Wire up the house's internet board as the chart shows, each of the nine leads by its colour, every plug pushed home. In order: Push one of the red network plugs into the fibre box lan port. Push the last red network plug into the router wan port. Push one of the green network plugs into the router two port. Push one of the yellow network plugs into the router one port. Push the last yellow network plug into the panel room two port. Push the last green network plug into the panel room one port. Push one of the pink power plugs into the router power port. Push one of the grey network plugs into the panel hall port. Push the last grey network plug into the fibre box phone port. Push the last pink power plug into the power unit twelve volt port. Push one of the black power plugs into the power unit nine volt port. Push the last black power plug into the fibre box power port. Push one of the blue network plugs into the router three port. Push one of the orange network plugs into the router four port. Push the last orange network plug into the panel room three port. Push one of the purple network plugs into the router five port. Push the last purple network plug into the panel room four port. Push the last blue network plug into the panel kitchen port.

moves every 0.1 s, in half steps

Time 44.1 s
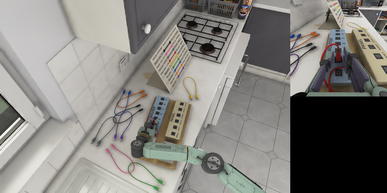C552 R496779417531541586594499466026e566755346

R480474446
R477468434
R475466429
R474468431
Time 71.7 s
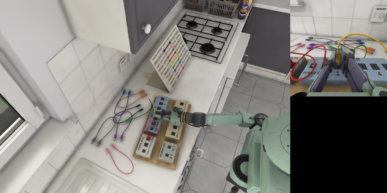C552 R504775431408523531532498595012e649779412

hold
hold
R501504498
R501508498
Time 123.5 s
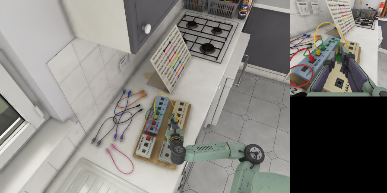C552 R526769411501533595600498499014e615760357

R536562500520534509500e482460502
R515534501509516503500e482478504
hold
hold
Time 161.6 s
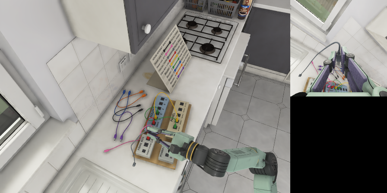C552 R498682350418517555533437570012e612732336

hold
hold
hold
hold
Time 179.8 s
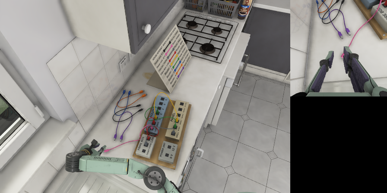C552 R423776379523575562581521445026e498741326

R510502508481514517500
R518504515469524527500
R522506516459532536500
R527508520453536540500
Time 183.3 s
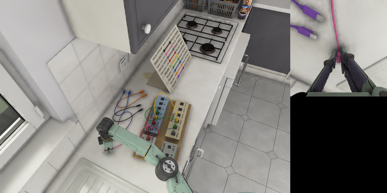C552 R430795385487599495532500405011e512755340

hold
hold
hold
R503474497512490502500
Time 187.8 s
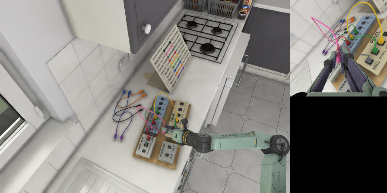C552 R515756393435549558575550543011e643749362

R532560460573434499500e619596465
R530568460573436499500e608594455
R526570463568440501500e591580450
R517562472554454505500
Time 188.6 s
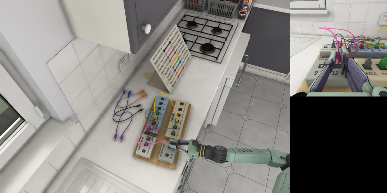C552 R523776382406513532532498595011e669775350

R499500502
hold
hold
hold
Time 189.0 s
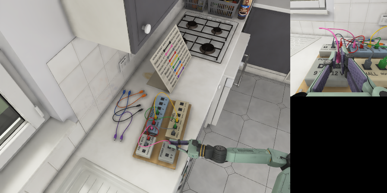C552 R523776382406514532532498595011e669775350

R497500501
hold
R500500500
hold
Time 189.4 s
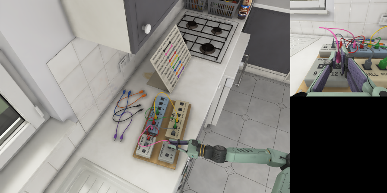C552 R522776382406514532532498595011e669775351

hold
R501504498
R500506496
R501510498
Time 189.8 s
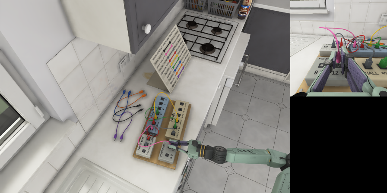C552 R522777382406514532532498595011e669776350

R500514500499500497500
R499518502e500510500
R498520499500500496500e497514501
R498524499498500493500e499504502
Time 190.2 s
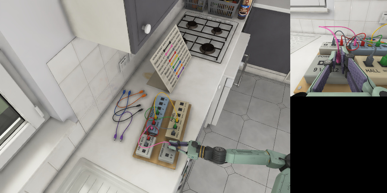C552 R522779382406515532532497595011e669778350

R497528501496500492500
R497526501
R499518502496500494500
hold
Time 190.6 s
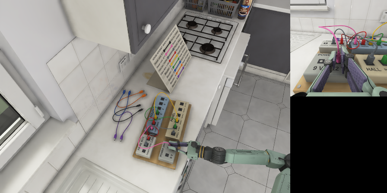C552 R522781382406516531531498595011e669779351

hold
hold
hold
R500510500499500497500
R500504500498500499515
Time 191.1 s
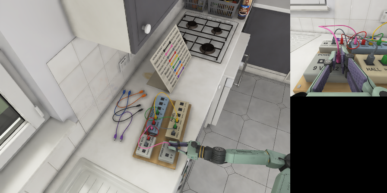C552 R522781382406515531531498595011e669779351

R500502500
R500500500501500498500
hold
hold
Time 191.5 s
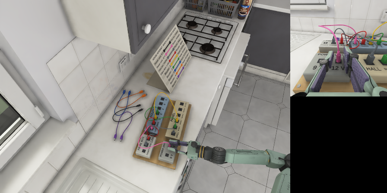C552 R522781382406516531531498595026e669778350

Re498516499
Re494540498
Re491554497
R500500500e489558496
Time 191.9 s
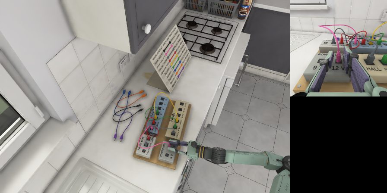C552 R522781382406516531531498595026e668785350

Re488564493
Re484568492
Re478572490
R501500498e474570488
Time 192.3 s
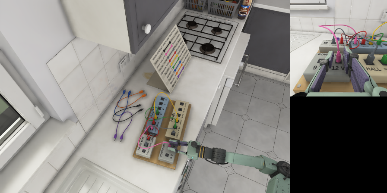C552 R522781382406516531531498595026e665799349

R515496493499500497500e497538486
R536492490500500494500
R548482492504498484500
R545472499506494472500
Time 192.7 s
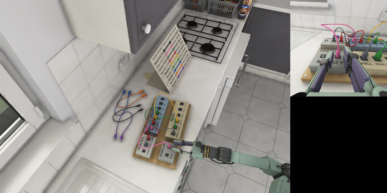C552 R530778380408523531530494595026e668798346

R521462518506490455500e507348534
R493452538509484440500e460326558
R468444548510476431500e412318566
R459444553509474429500e376334559
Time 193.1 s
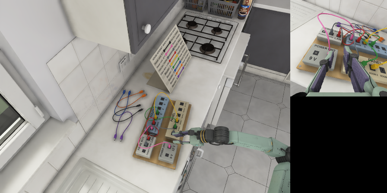C552 R528768388423560522511478597026e662764356

R463456542504478442500
R472474530503484458500
R487492519502492477500
hold
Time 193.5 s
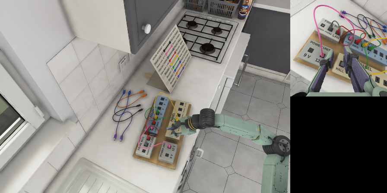C552 R523763394440578515494477597026e642746362

R501502503503500499500
R500502500
R500500500500500500500
B505498500
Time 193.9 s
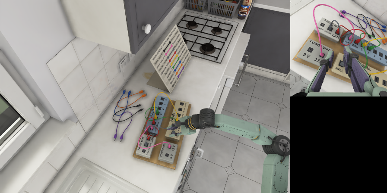C552 R523763394440578516494476597026e642745362

R500500500 B515493500
B528487500
B539482500
B548478500
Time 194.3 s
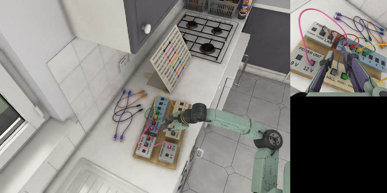C552 R513763404440578516494476597026e634745370

B554475500
B557473500
B557473500
B554474500
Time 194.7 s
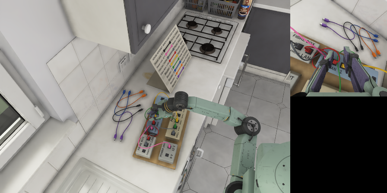C552 R493763423440578516494476597026e615745388

B548477500
B539482500
B529487500
B518492500
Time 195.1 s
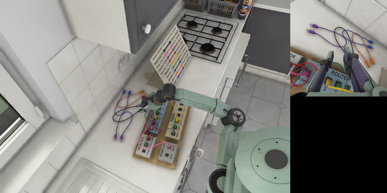C552 R481763435440578516494476597026e601745401

hold
hold
hold
hold
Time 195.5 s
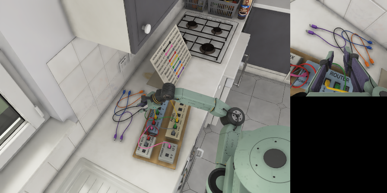C552 R481763435440578516494476597026e600745403

hold
hold
hold
R494502511500496487500
R488508521501490475500
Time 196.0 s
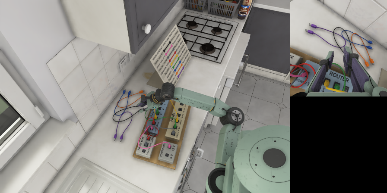C552 R481763436442580515492476597026e598744403

R479520535503482458500
R476536547503476446500
R474548552503472439500
R474556552504470437500
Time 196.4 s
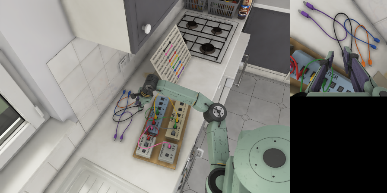C552 R476770445472596508469483593026e572738405

R479556546504474442500
R484552537504478448500
R491540524502484460500
R493528512501492475500
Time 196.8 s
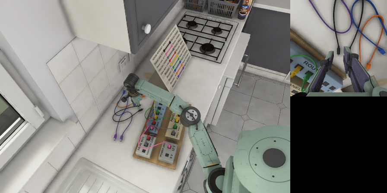C552 R472781452506600507449498586026e543740401

R498514506
R499506502501498496500
hold
R500500500
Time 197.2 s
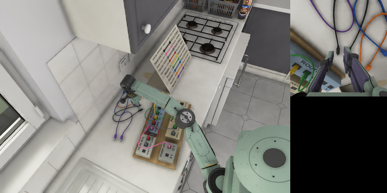C552 R472783453512599507448500585026e538741399

hold
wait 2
R502500501
hold
hold
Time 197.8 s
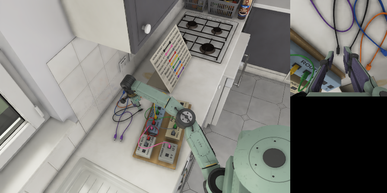C552 R473783453512599507448500585026e539741400

hold
R500514500501502498500
R501530498501504498500
R503544499501506498500
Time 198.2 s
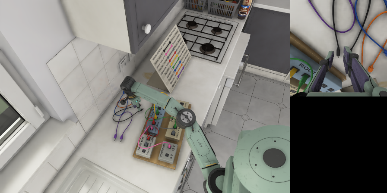C552 R472787453513599507449500586026e539742400

R506548502
R506542502500504500500
R504532501
R502516501
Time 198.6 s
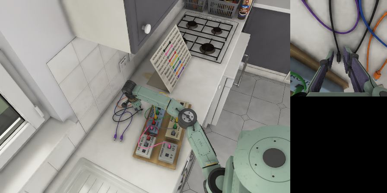C552 R474795453513599507451500587026e542746402

hold
hold
R500500500500498500474
hold
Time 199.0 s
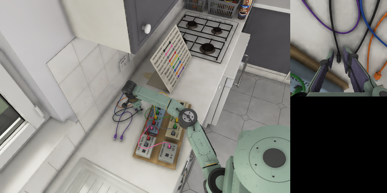C552 R474795453513599507451500587023e542746403

R500500500500500500500
hold
hold
hold
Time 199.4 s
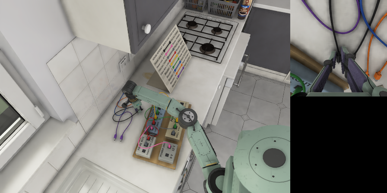C552 R474795453513599507451500587011e542746403

hold
hold
hold
hold
R496484499501500503500
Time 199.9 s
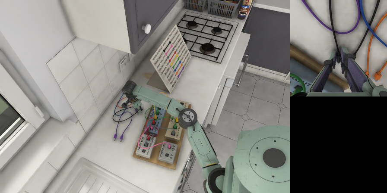C552 R474795453513599507451500587011e542746403

R491466495504500508500
R480448484503500514500
R467440475503500520500
R453438466504500525500
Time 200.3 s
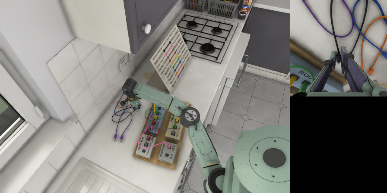C552 R469785450503599510451493587011e545741402

R446440461505500527500
R441440457505500527500
R437438456504500529500
R439440456504500529500
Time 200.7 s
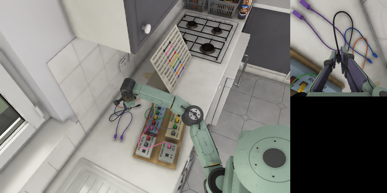C552 R457772442484598514454480587011e548736401

R440440455503500531500
R442442455503500531500e507504505
R443438453505500532500e504508506
R446438457505500532500
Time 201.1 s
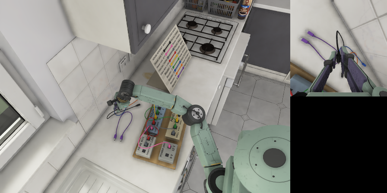C552 R445760432463591517460468586011e549735401

R448432455505500534500
R455428460505500534500
R463424463507500534500e511508506
R471418468505500534500e510512508
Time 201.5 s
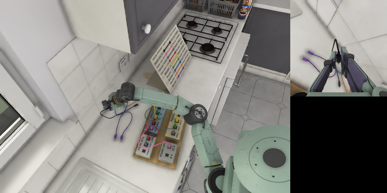C552 R435744423443579521469455584011e551734401

R478414473505500534500e515504506
R489410479505500534500
R494408483507500534500
R501408492507500534500
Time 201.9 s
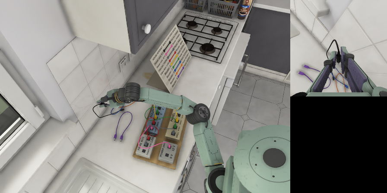C552 R432725419425562524482446582011e555734402

R506406500505500534500
R512408509505500532500
R515408516505502532500
R521412523505504532500
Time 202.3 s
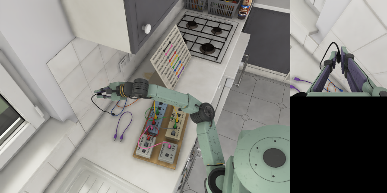C552 R434705420413542527496440580011e560732402

R524414528506504530500
R522424527507502526500
R519434524506502524500
R515450518504502518500
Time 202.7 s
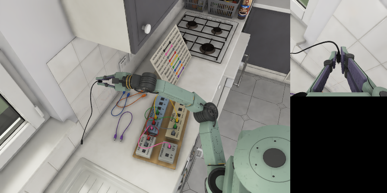C552 R438689425407523530509437577011e564733403

R510466512502502511500
R506482507502502507500
hold
hold
